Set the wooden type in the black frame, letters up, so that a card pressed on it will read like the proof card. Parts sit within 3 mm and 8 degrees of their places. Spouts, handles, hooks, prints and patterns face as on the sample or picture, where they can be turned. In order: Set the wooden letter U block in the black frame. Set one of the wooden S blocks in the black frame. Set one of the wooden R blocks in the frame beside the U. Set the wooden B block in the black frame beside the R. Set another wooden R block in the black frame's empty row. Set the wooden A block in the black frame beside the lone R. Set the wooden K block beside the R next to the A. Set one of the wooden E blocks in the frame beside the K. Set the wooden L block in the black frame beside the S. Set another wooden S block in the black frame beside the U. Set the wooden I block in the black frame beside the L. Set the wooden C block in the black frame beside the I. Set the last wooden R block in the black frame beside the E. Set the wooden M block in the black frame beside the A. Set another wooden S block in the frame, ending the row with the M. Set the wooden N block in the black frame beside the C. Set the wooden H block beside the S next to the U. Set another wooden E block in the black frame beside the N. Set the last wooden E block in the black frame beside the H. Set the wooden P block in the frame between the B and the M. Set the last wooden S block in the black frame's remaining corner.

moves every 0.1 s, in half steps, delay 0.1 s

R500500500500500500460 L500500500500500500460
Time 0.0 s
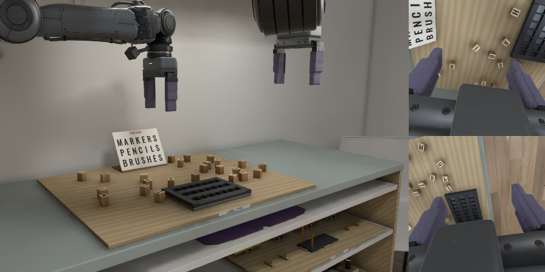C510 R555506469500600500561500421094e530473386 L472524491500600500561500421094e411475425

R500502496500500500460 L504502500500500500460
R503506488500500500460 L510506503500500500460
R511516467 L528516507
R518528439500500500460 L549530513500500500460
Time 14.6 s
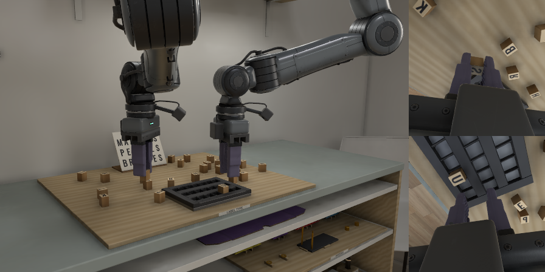C510 R517559462500600500470500596029e603477472 L466557453500600500527500596019e487479371

R525500588500608500500 L534500473500442500500
R519500584500608500500 L540500477498442500500
R511502579502610498500 L548502484498444500500
R506506573502610498500 L555502491500444500500
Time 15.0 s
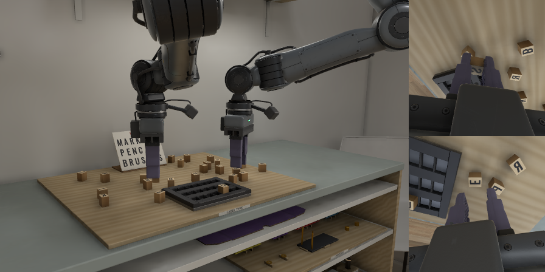C510 R524559481499600499549501587029e605475454 L474557447500600500483500599019e494477368

R499510564502602500500 L559504495500448500500
R494512552500590500500 L558504499500454500500
R489510535500562500500 L542504502500466500500e535488511
R492508519502534500500 L522502502500482500500e510496503
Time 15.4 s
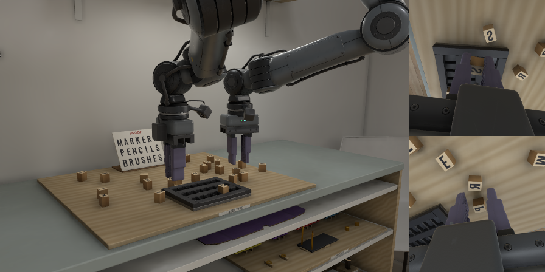C510 R524561495500600499596500528029e594477446 L486558446500600500446500584019e506474371

R495504508502514500500 L508502499500494500500
hold
R498500500 L500500500500500500500
hold
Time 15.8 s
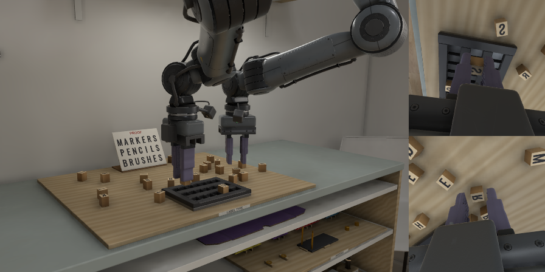C510 R523562497500600500599500513029e591478446 L489558446500600500439500579019e508473371

R500502500 L500500502
R500510500 L500512502
R500518498 L502526502e500500502
R498522498 L502532500e490504497
R500522500 L500530498e494502499
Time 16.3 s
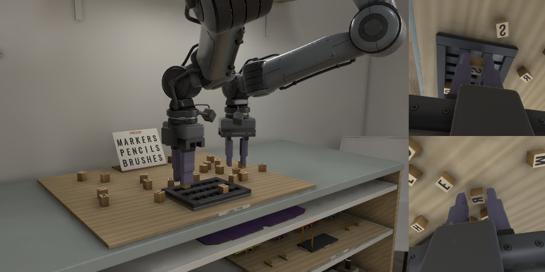C510 R523564497500600500599500513029e590478446 L490561446500600500439500579019e508473372

R500516502 L500522500
R502510500500500500484 L500514500500500500510
hold
hold
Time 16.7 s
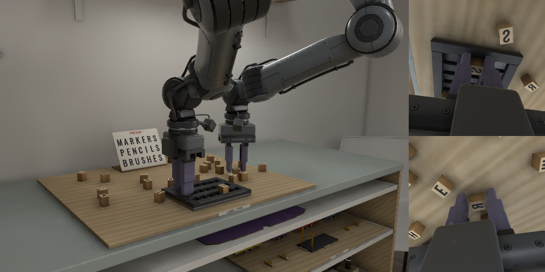C510 R523568497500600500599500513029e589479445 L489566446500600500439500579019e508473372

hold
hold
hold
R500498500
R500488500500500500490 L500492500
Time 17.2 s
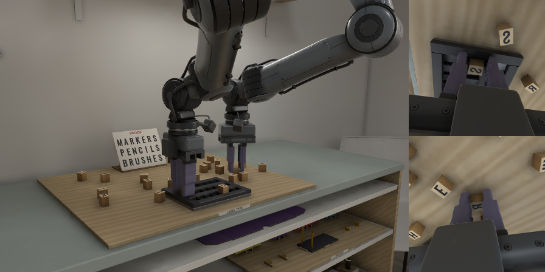C510 R523568497500600500599500513019e589479445 L489566446500600500439500579029e508473372

R500474498 L500482502
R499460492500506500500 L497474506
R498454480500516500500 L489470511
R490464447500540500500 L471476530500502500500
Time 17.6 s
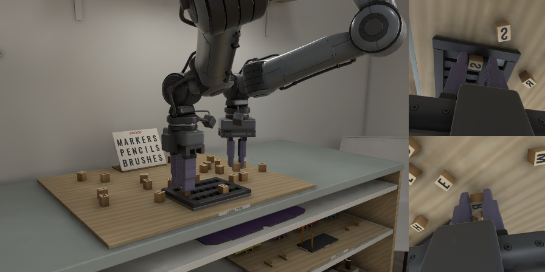C510 R523562497500600500599500511019e591478445 L489563447500600500439500579029e506474371

R487480413500562500500 L452486546500504500500
R483494388500578500500 L441496559500504500500
R482500378498586500500e496496482 L436506563500504500500
R482502382498584500500e479494462 L436510563500504500500
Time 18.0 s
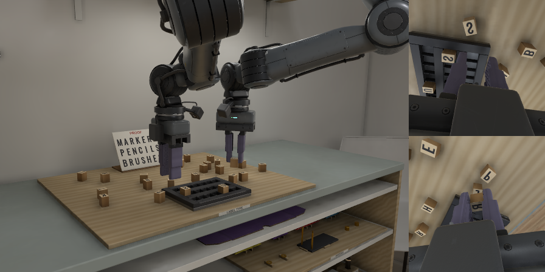C510 R521557479500600501595501468019e596476444 L480559456500600500441500581029e499478379

R487504397500576498500e469486439 L445510556500506500500
R490504427500552498500e471484445 L463510539
R495504461500528500500e483490466 L480508520
R499502488500512500500 L493504509
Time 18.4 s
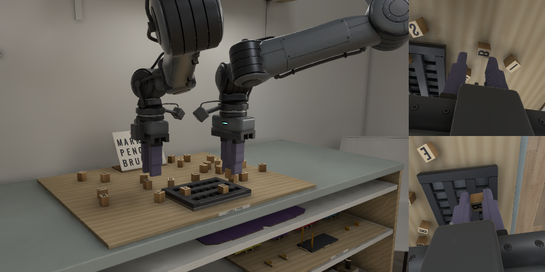C510 R517558457500600500565500424019e591474433 L468561467500600500444500583029e494480391

hold
hold
R500500500
R500502500 L502502498
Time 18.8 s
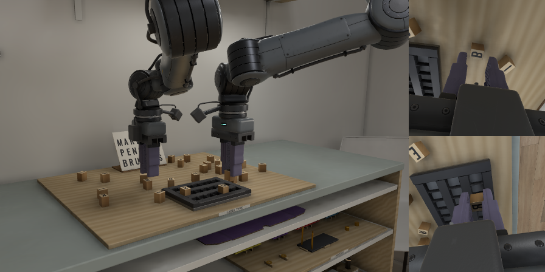C510 R517558455500600500560500420019e590474431 L467562469500600500444500583029e494480393

R500514500 L500510500
R502526500 L500518500e500500500
R500530500 L500522500e498500498
R500530498 L498522498
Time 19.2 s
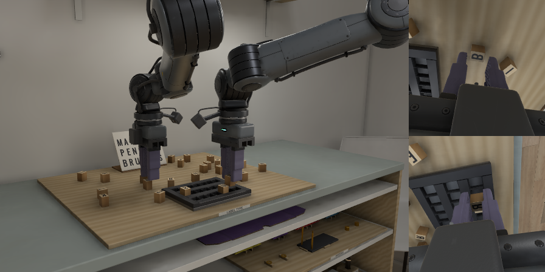C510 R517562455501600500561500420019e589473430 L467565469500600500444500583029e495480393

R500522500 L500516500
R500514500500500502510 L502510500500500500484
R500506500 L500504500
hold
